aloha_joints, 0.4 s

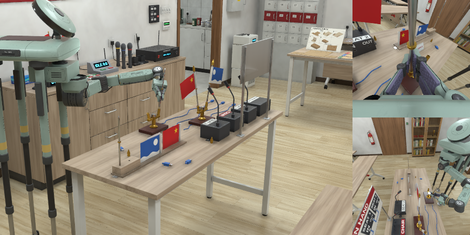R joints -89 87 81 78 27 93 71, 652 244 963, 19 -91 -38, -94 -27 18, 6. Torso joints 601. Base. Camera 959 -2167 1625, -8 95 -31, 100 9 1
[-1.561, 1.514, 1.406, 1.367, 0.471, 1.626, 1.233, 0.05, 0.601, 0.000, 0.000, 0.000]

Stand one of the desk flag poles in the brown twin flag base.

[-1.561, 1.513, 1.410, 1.370, 0.474, 1.624, 1.228, 0.30, 0.601, 0.000, 0.000, 0.000]
